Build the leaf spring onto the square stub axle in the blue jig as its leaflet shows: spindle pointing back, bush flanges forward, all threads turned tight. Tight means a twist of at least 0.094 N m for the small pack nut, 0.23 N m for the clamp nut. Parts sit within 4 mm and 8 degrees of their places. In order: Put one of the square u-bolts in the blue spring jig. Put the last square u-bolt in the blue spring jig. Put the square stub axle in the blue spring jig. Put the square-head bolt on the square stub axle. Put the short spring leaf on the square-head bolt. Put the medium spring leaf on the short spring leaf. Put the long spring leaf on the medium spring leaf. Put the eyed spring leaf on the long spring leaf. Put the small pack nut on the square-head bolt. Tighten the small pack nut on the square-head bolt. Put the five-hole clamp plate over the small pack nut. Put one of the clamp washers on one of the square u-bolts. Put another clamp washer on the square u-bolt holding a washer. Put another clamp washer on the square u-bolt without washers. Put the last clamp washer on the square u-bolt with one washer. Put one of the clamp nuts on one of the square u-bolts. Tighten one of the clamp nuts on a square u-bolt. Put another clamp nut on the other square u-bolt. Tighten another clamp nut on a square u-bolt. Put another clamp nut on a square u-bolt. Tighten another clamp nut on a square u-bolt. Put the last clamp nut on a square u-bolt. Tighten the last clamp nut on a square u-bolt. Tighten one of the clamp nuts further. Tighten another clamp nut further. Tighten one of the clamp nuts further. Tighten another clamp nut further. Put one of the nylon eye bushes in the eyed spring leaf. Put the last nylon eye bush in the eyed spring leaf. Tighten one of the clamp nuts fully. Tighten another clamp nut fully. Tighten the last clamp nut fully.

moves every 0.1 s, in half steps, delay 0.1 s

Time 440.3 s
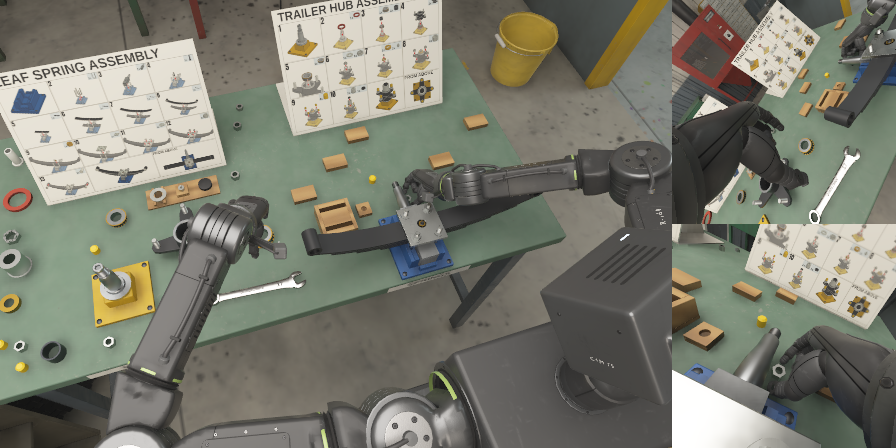C561 R551744403468594490473501596016t513519605i513560605m505537563r492534556l482533550e640672370 L472689348501600500486500401045t513500604i513421606m506463562r492466555l482467550e448657255

Rt500505500i500495500
Rt500505500i500495500
Rt500505500i500495500
R503500499t500506500i501495500
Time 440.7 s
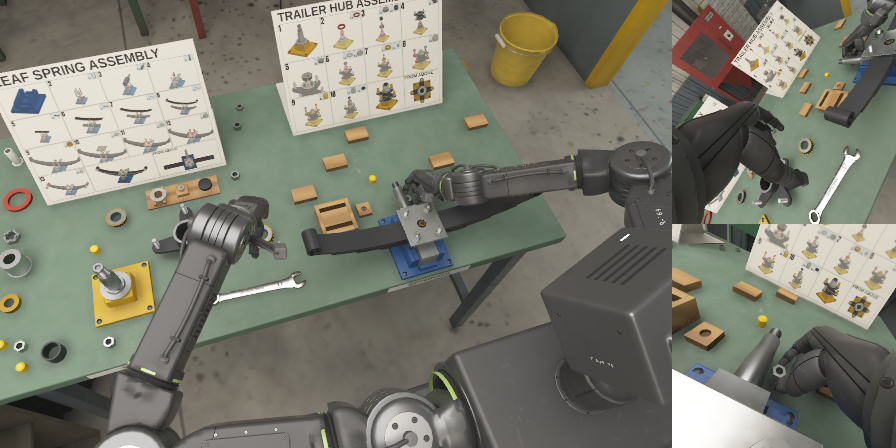C561 R551744403468594490473501596007t513525605i513554605m505537563r492534556l482533550e640672370 L472689348501600500486500401045t513500604i513421606m506463562r492466555l482467550e448657255

Rt500504499i500496499m500500499
Rt500507498i501494498m500500497r500500498l501500498
Rt500507497
Rt500510497i501492498m500500497r500500497
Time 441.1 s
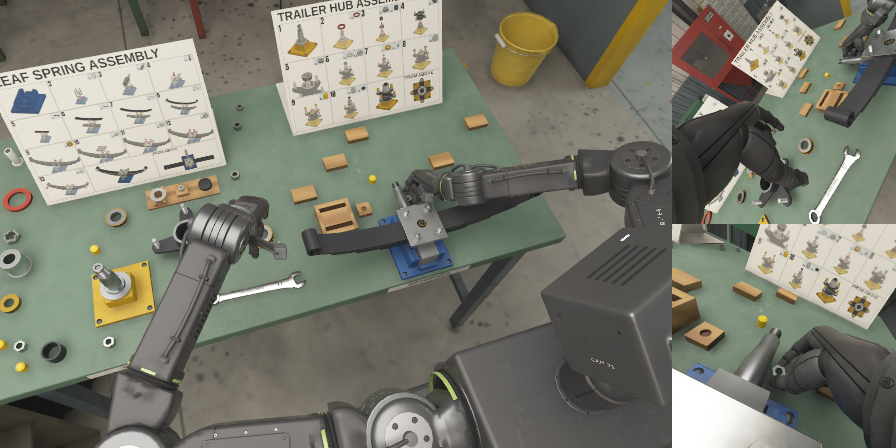C561 R551744403468594490473501596006t513526605i513552606m505537562r492534556l482533550e640672370 L472689348501600500486500401045t513500604i513421606m506463562r492466555l482467550e448657255

Rm500500497l500500498
Rt500507499i501493499r500500498l500500498
Rm500500498r500500498
Rr500501498l500501499
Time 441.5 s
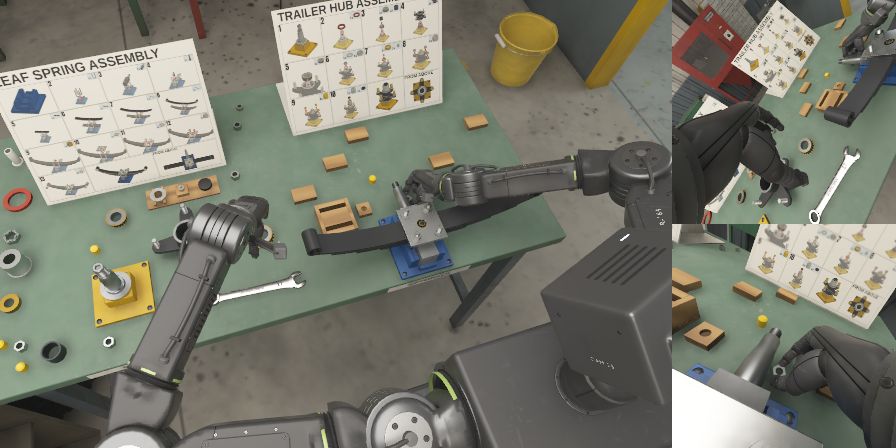C561 R551744403468594490473501596005t513527605i513552606m505537558r492534553l482533547e640672370 L472689348501600500486500401045t513500604i513421606m506463562r492466555l482467550e448657255

Ri501493498
hold
R503496499
R503490499t500508498i501492498
R503484499i501493498l500500499
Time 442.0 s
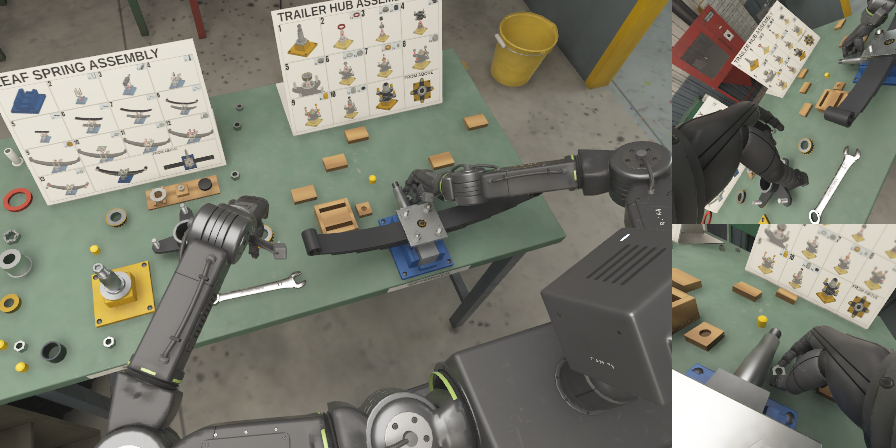C561 R551744403468594490473501596005t513527605i513552606m505537557r492534551l482534546e640672370 L472689348501600500486500401045t513500604i513421606m506463562r492466555l482467550e448657255

R501478498t501508498
R501478498
R501482498
R503488499
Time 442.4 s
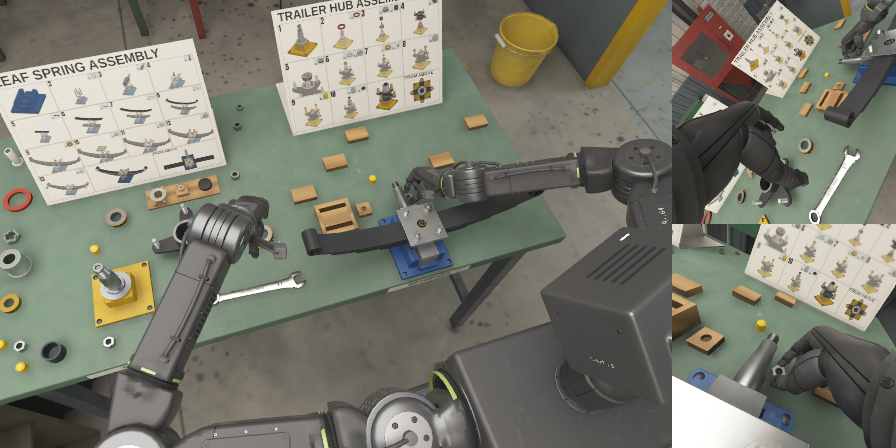C561 R551741403467594490473500596005t513527605i513552606m505537557r492535551l482534546e640671370 L472689348501600500486500401045t513500604i513421606m506463562r492466555l482467550e448657255

hold
hold
hold
hold
R503474499501494503500
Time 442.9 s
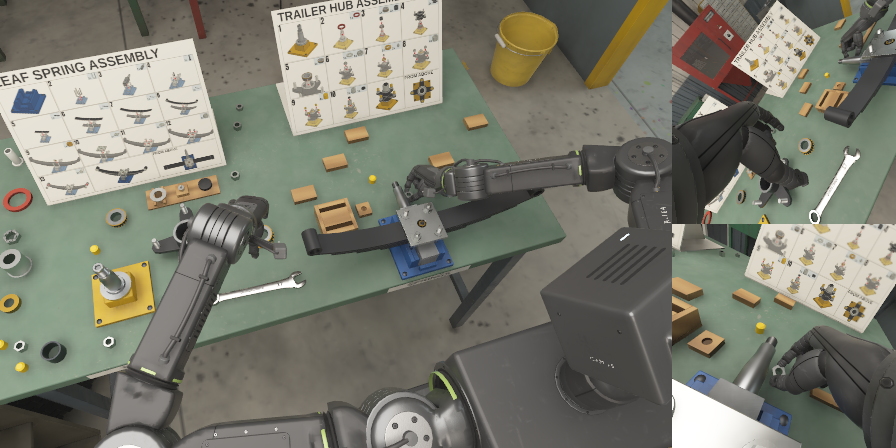C561 R551740403468594490473501596005t513527605i513552606m505537557r492535551l482534545e641670370 L472689348501600500486500401045t513500604i513421606m506463562r492466555l482467550e448657255

R501446498501486503500
R501412496499476502500e516434501 Le501500504
R499394489500468500500e517416499 Le499500502
R489394461500462500500
